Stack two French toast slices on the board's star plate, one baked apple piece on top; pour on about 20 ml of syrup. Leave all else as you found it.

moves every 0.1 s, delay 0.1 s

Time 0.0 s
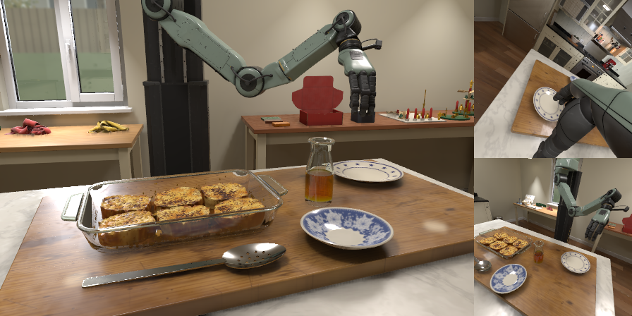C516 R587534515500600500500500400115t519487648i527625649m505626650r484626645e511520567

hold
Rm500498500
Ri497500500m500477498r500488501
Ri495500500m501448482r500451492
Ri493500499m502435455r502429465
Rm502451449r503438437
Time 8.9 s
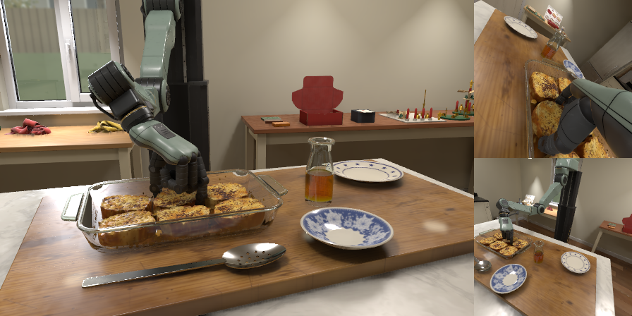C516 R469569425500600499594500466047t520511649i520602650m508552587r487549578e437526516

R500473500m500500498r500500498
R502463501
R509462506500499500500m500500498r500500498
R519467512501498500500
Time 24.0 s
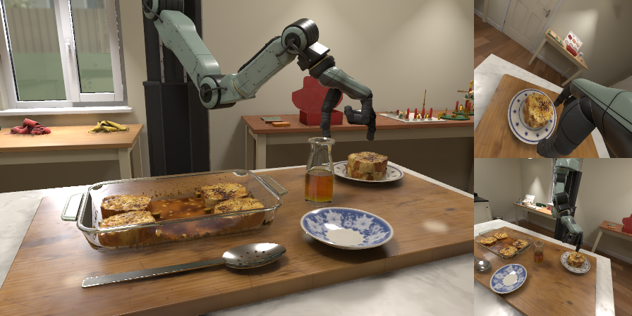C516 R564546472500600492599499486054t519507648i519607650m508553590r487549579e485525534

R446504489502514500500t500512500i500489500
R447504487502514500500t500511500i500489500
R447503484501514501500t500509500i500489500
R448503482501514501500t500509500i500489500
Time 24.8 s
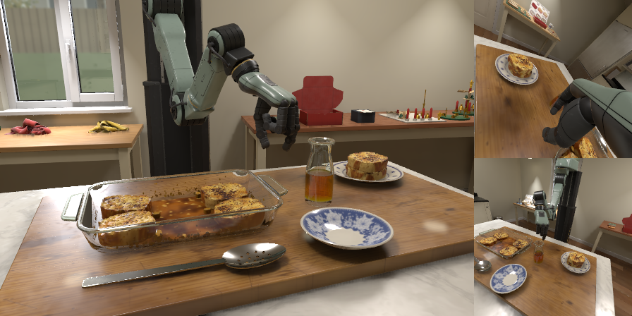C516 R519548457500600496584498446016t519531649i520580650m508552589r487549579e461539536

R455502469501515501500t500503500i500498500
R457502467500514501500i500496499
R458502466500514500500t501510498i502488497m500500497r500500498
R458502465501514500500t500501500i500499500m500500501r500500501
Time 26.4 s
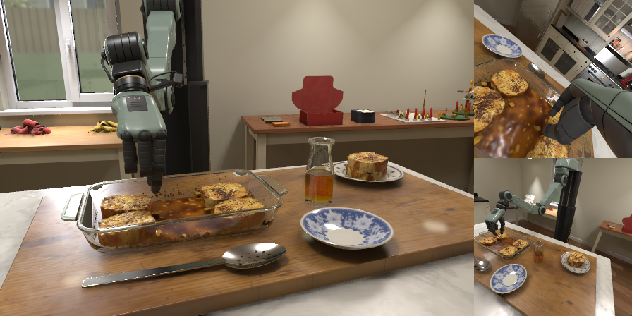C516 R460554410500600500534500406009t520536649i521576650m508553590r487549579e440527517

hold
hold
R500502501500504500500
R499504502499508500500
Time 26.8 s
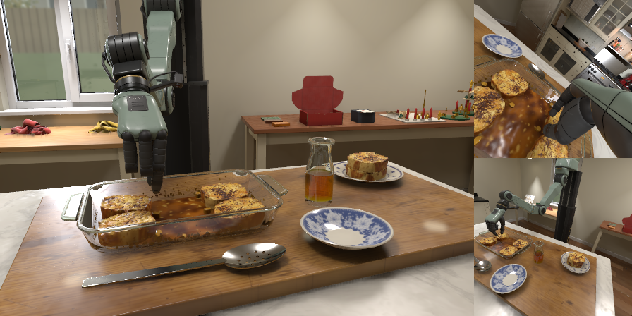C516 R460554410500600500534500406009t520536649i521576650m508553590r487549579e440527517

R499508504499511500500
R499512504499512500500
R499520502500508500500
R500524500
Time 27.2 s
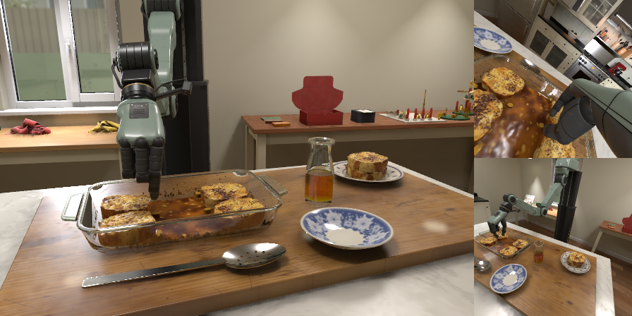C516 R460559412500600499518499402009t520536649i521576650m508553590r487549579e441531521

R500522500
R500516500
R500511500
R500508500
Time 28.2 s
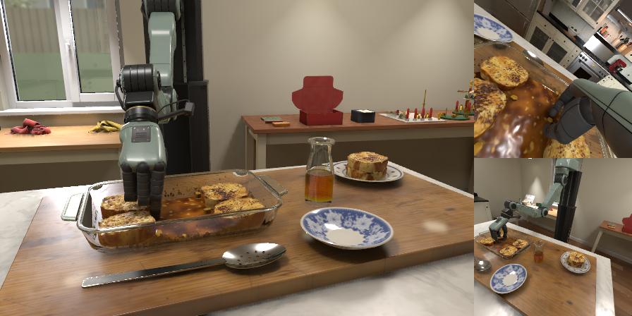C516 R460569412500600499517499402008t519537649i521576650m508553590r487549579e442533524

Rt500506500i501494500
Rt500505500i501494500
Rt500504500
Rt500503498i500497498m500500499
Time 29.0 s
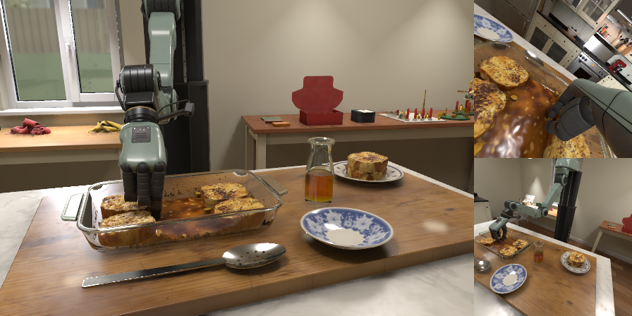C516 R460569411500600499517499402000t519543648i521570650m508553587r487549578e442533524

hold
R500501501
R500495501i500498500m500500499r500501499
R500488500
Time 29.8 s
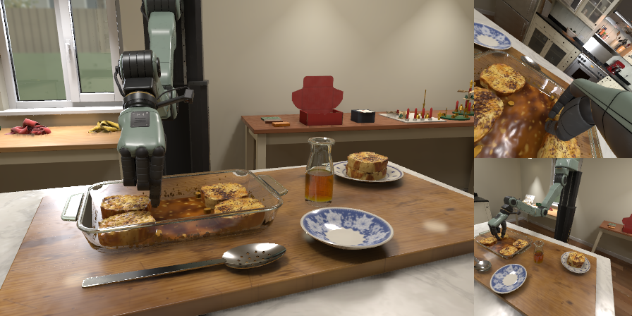C516 R460560412500600499517499402000t519543649i521571651m508553584r487550575e442532522

R510479505
R510490505
R506497503
hold
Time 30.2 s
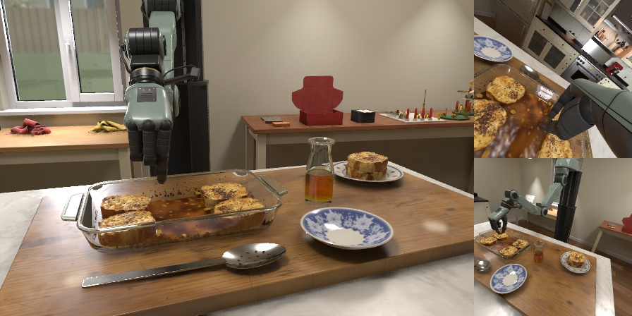C516 R464550414500600499517499402000t520543649i521571651m508553585r487549575e444530520

hold
R509499506500502500500
R519499514500503500500
R530499522500505500500
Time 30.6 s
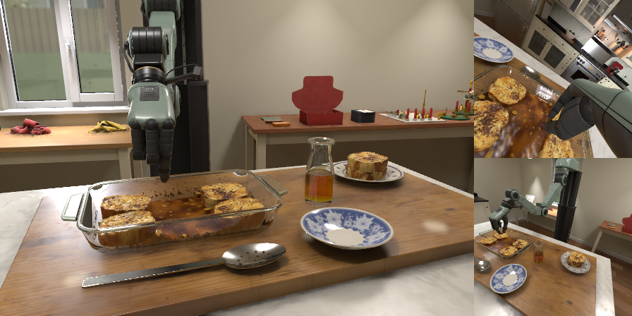C516 R466550415500600499516499401000t520543649i521571651m508553585r487549575e445531521

R539498528500506500500
R543498531500507500500
R543499532501507500500
R543498531501507500500
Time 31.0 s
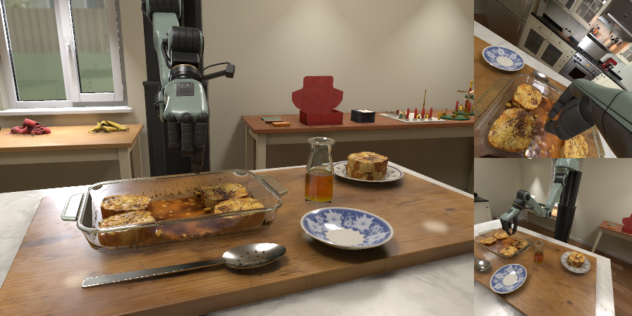C516 R481549427500600498507498400000t520543649i521571651m508553585r487549575e453536529

R543498531501507500500
R543498531501507500500
R543498532501507500500
R543498532501507500500
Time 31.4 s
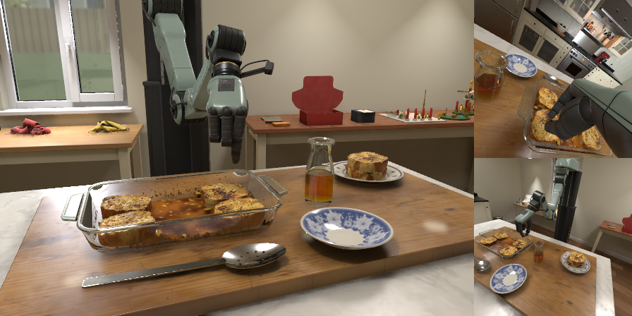C516 R500548440501600499496499400000t520543649i521571651m508553585r487549575e463538536

R544498531501506500500
R544498530501506500500
R544498529501507501500
R545498528501507501500
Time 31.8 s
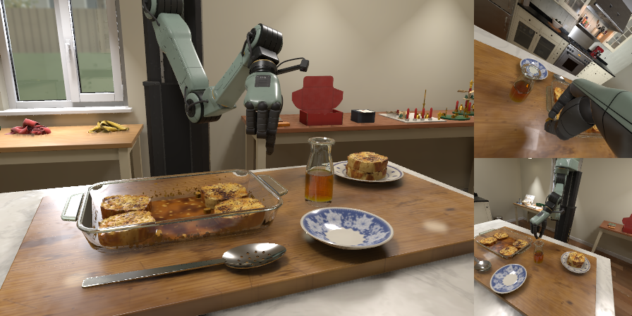C516 R520548455501600499485499401000t520543649i521571651m508553585r487549575e474537542

R547498526501507500500
R548498523501507500500
R549497521500507500500
R550497519500507499500
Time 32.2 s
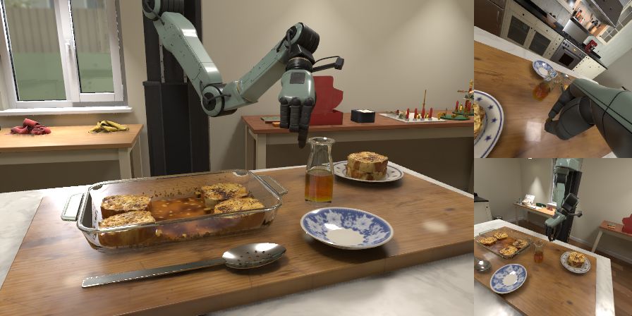C516 R540547466500600500474500403000t520543649i521571651m508553585r487549575e487532545

R550498517501507499500
R549498514501506500500
R547498513500506500500
R541501512500505499500
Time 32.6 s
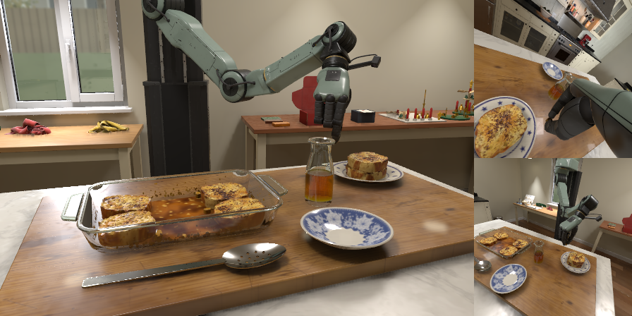C516 R562546474499600500464500407000t520543649i521571651m508553585r487549575e502520547

R535504510500504499500
R525511507500503499500
R512520503
R502522500
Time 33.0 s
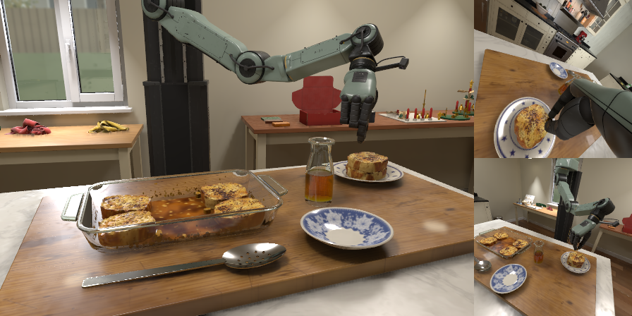C516 R578548479499600500457500410000t520543649i521571651m508553585r487549575e513507548

R499516499
R499510500
R500507500t500502499m500500501r500500501
R500504500t500501500i500499500
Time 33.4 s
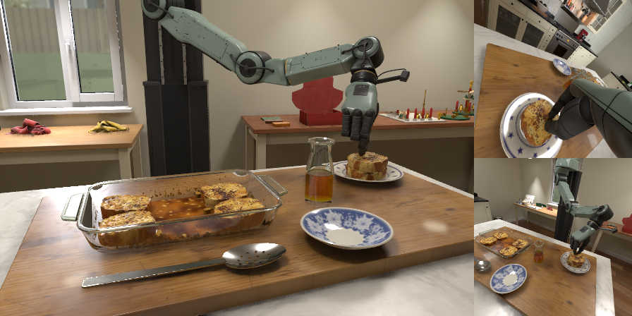C516 R579556479500600501457500410000t520543649i521571651m508553585r487549575e512508548

Rt500499500i500501500m500500499r500500499
Rm500500499r500500499
Rt500499500i500501500
Rt500499500i500501500
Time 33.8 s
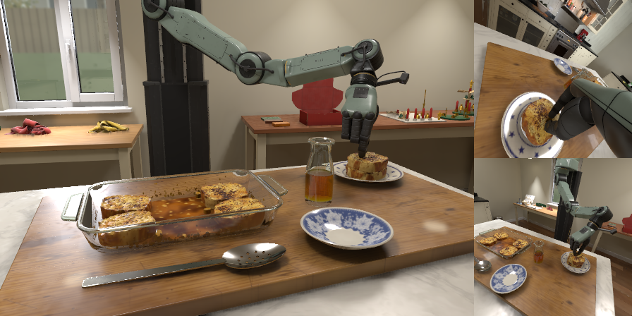C516 R579557479500600500457500410001t520542649i521571651m508553585r487549575e512508548

Rt500498500i499502500
Rt500495500i499505500m500500501r500500501
Rt500495500m500500502r500499502
Rm500500503r500499503
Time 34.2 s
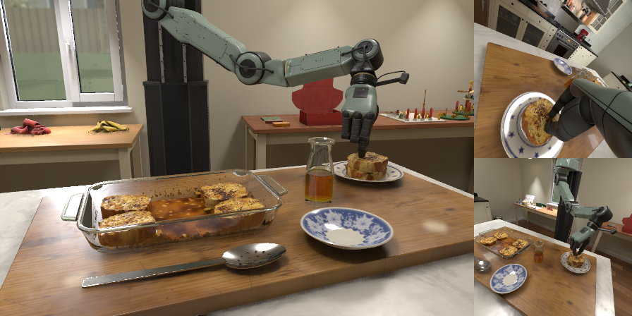C516 R579557479500600500457500410004t519540649i521573651m508553585r487549575e512508548

Rr500499503
Rm500500502
Ri500500499m500500502
Rr500500501
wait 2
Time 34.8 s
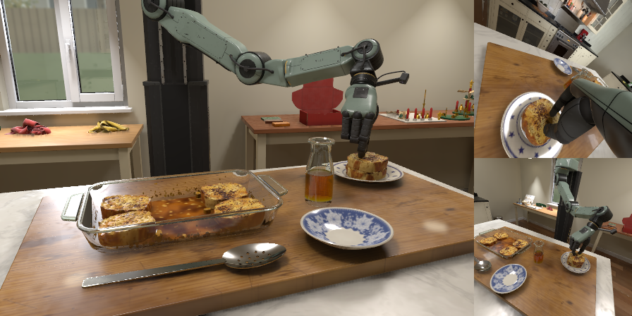C516 R579557479500600500457500410009t519537649i521576650m508553589r487548579e512508548

R500498500
R500489500t500496499i499504500
R499478500499501500500t500498499i500502500
R498469499t500495500i499505500
R495466498498502498500t500493500i499506500
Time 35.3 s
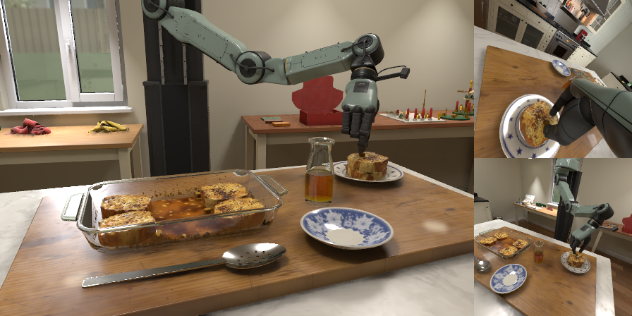C516 R579552478500600500457500410012t519534648i520578650m508553590r487548580e513507548

R489474495495506495500t500490500i499510500
R482488492491510494500t500489500i499511500
R478497490489512493500t500489500i499511500
R478502489489512492500t500489500i500511500
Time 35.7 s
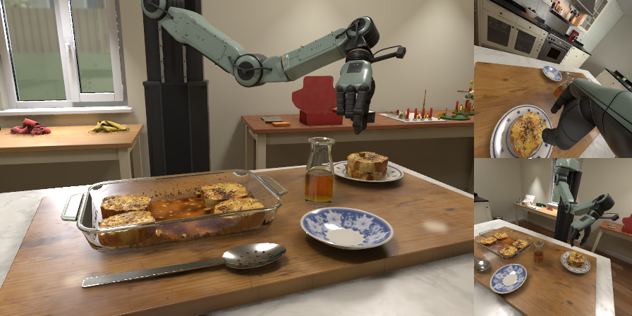C516 R574541476507599491449496414026t519525648i520587650m508553590r487548580e510511548

R478504489489512491500t500488500i500511500
R478504490489512492500t500488500i500511500
R478504490489512492500t500488500i500511500
R479504490489512492500t500488500i500511500
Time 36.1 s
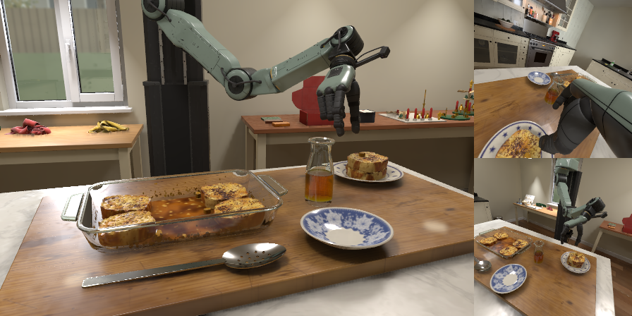C516 R565542470516595473433490426047t519511649i519601650m508553590r487548580e503521551

R479504490489513492500t500488500i500511500
R479503489489513492500t500489500i500511500
R479504489489512492500t500491500i500509500
R480504490488512491500
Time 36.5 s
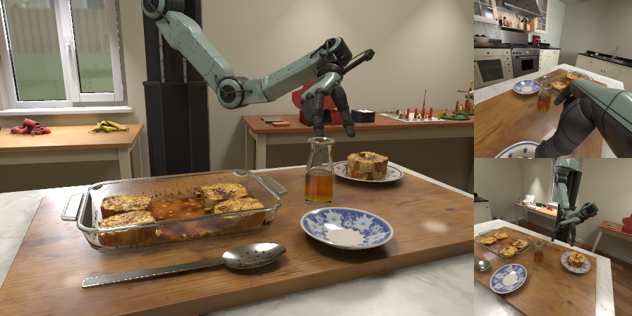C516 R556543465521586454419489442069t519496649i519616650m508553590r487548580e497528553

R480504490488512491500
R480504490489512492500
R480504490489512492500
R480504489489512492500
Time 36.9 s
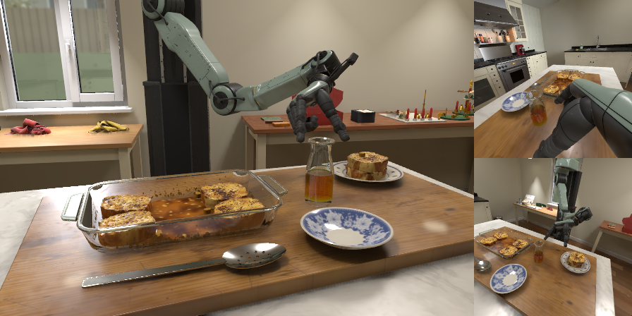C516 R547544460522574436409492459076t519491649i519619650m508553590r487548580e491533555

R482504490490511493500
R485503492491510494500
R490502494494507495500
R494501496497504497500
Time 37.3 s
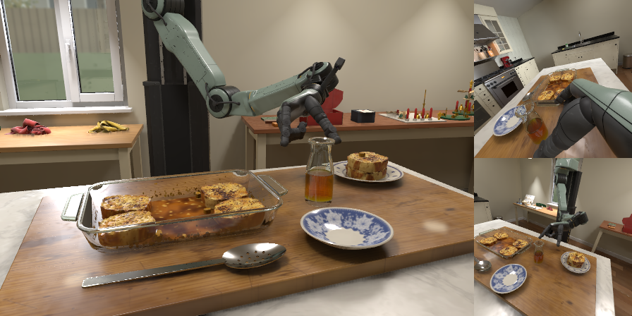C516 R539545455518560422403498476076t519491649i519619650m508553590r487548580e488535555

hold
R499500500
R499500500500500500500
hold
hold
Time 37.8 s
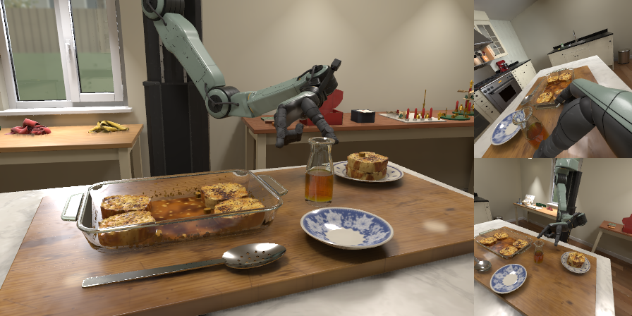C516 R537545453517558420402500479076t519491649i519619650m508553590r487548580e488535554

Ri501502500m500500505r500500501
Rt500499499i504504499m498506526r500498515
Rt501497499i506505499m497533551r498513546
Rt501496499i507505499m498563553r497547563
Ri503502500m500560534r496575549
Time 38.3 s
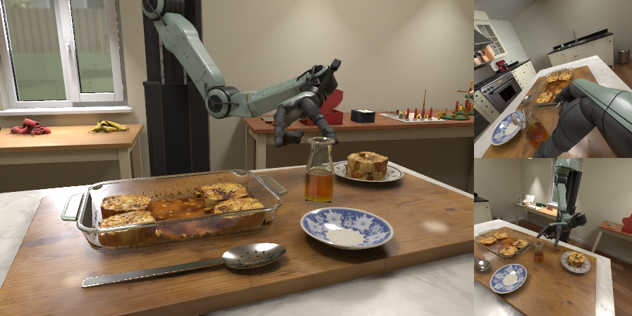C516 R537545453517558420402500479081t519490648i524623649m506558617r487546597e488535554

Ri502501500m499538510r499566521
Rm499519500
Rm499510499r501513498
R500501499t500501501i500498501m500498500r500500499
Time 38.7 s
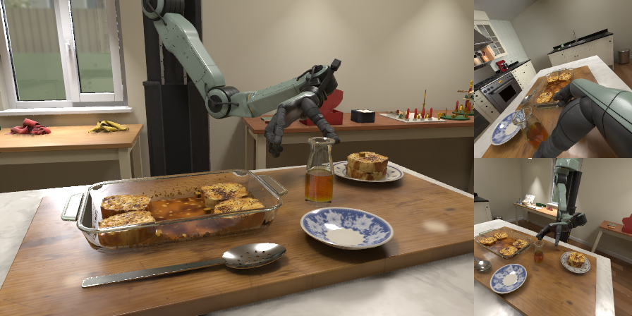C516 R537545453517558420402500479115t520487648i527625649m506619650r484622646e488535554

R502505493t500505501i500495501m500490500r500495499
R503510486t500508501i500492501m500488500r500491500
R504514481t500511501i500491500m500490500r500490500
R504515480t500510501i500490500m500490500r500489500
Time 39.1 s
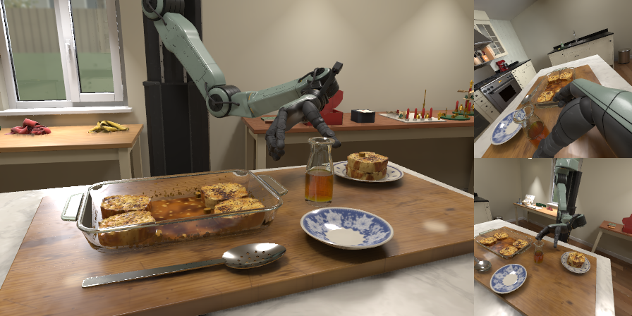C516 R538547450517558420402500479108t520490648i527620650m505614650r484619645e488534552

R504514481i500490500m500495500r500489500
R504513482t500505499i500489500m500495500r500495500
R503512483t499503498i500496500m500497500r500495500
R503510485t499506499i500497500m500497500r500497500
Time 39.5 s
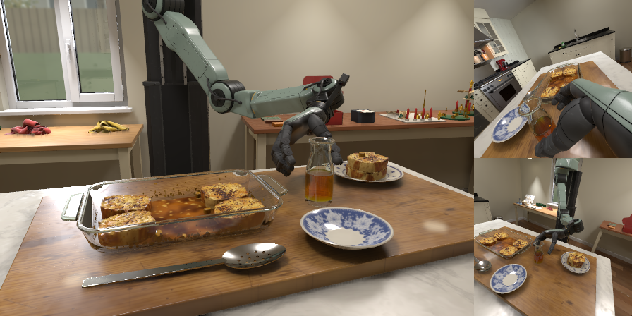C516 R540554441517557420402500480086t520502650i527607650m505606650r484607645e491529547

R503508487t500499500m500499500r500497500
R502507490t500504501i500495500m500497500
R501505492t500501500i500500499m500499500
R501504494i500499500
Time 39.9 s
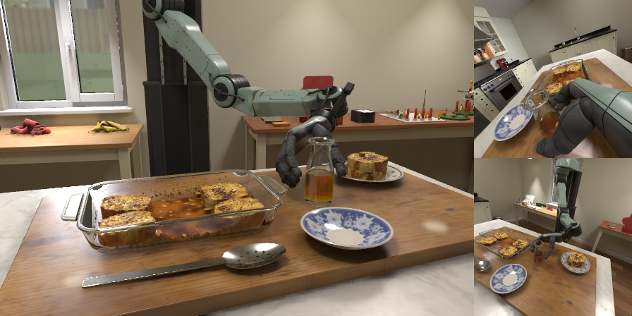C516 R541558435517557420402500479080t519504649i527603650m505603650r484604645e494525543

R501502497m500501500
Rt500503500
Rt500506500i500496500m500498500
Rt500500499i500499500m500498500r500499500
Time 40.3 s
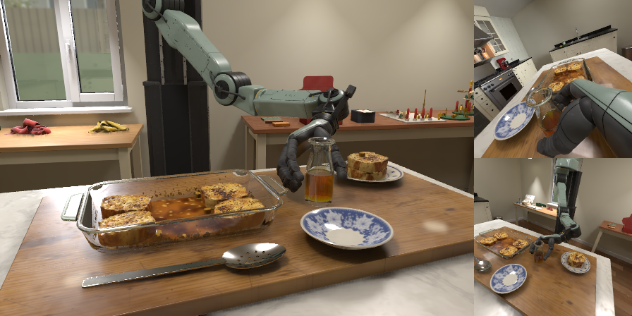C516 R542559434517557420402500479076t519507649i527603650m505603650r484604645e495523542

Rt500502500i500496500m500495500r500495500
Rt500504500i500495500m500495500
Rm500495500r500495500
Ri500495500m500495500r500495500
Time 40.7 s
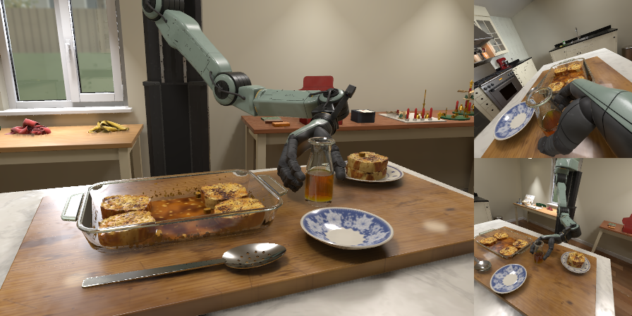C516 R542559434517558420402500479069t520511649i527598650m505598650r484600645e495523542

Rt500504500i500495500m500495500r500495500
Rt500504500i500495500m500495500r500495500
Rt500504500i500494500m500495500r500495500
Rt500504500i500494500m500495500r500495500
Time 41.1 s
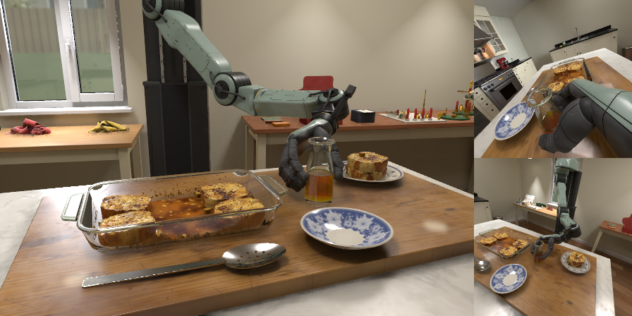C516 R542559434517558420402500479057t520516649i527592650m505592650r484594646e495523542

Rt500504500i500494500m500499500r500495500
R500500500i500498499m500498499r500494500
Rt501512499i500494499m500496499r500494500
Rt501521496i500489497m500493498
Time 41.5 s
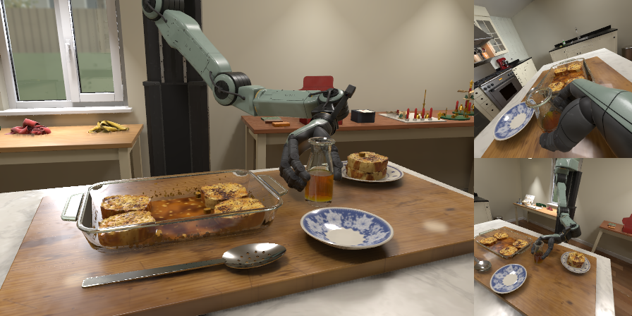C516 R542559434517558420402500479053t520518649i527588650m505591650r484588646e494523542

Rt501524495i500487497m500493498r500497499
Rt501524495i500486497m500491498r500496499
hold
hold
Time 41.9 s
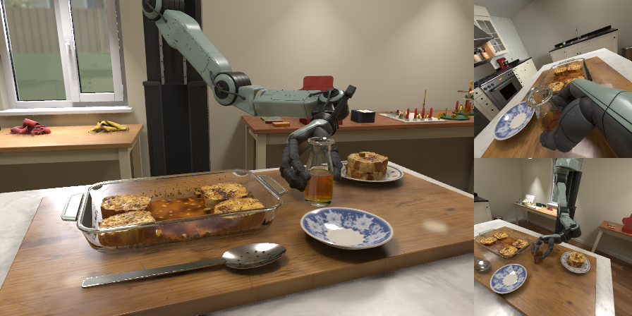C516 R542559434517558420402500479050t520520649i527587650m505590650r484585645e495523542

R500493500
R500486500
R500478500
R499472500
